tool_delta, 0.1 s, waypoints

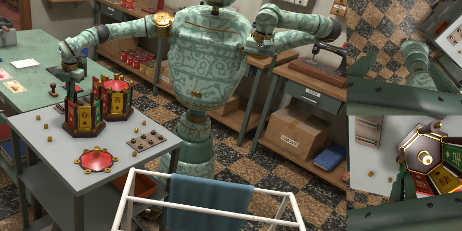R -363 694 1299, 0 100 1, 97 0 -25, 4. L 377 444 1201, 0 100 -1, -95 0 30, 110. Base. Camera 852, 7 50 87, 99 -13 0

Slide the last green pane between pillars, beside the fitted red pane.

R500500514500499498496 L500500500500499500500 B500500500
